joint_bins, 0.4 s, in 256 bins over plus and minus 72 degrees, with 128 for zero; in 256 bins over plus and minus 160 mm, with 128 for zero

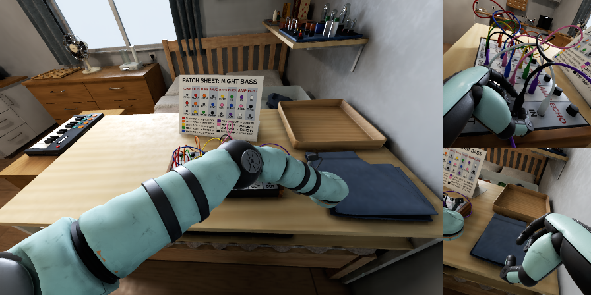R joints -20 108 39 109 143 -56 32, 458 -320 1071, -9 50 -86, 99 17 0, 12, tips 15 22 91, 14 57 92, 5 36 62. L joints 105 0 -121 53 -150 133 -15, 584 69 864, 75 43 -50, 50 -87 0, 12, tips 14 -22 90, 14 -56 91, 5 -37 62. Torso joints 199. Base. Head 24 32. Camera 171 33 1326, 67 34 -66, 40 -92 -8

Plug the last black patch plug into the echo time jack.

128 128 128 128 128 128 128 38 128 128 128 128 128 128 128 128 128 128 128 128 128 128 128 128 15 128 124 128 128 132 128 128 128 128 128 128 128 128 128 128
